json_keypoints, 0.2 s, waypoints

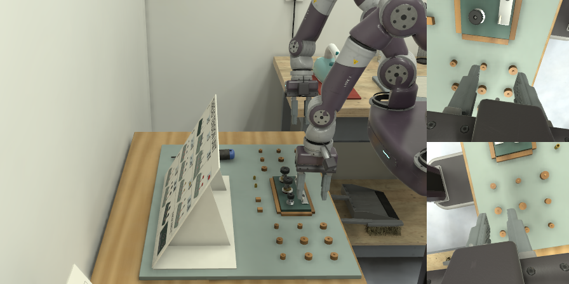R 325 -205 152, 0 36 -93, 100 -1 0, 27. L 347 132 100, 1 0 -100, -100 6 -1, 50. Base. Camera 604 1219 781, -1 -90 -44, -100 1 0
{"right": {"points": [325.0, -248.2, 263.9, 301.8, -204.4, 152.1, 348.7, -205.0, 152.0]}, "left": {"points": [345.2, 131.8, 220.4, 312.1, 133.7, 99.9, 381.8, 129.7, 100.9]}, "base": [0.0, 0.0, 0.000]}

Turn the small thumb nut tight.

{"right": {"points": [324.8, -248.3, 264.0, 301.7, -204.6, 152.2, 348.6, -205.2, 152.1]}, "left": {"points": [334.8, 151.8, 226.7, 303.2, 138.9, 106.5, 368.0, 164.8, 106.9]}, "base": [0.0, -0.1, 0.000]}
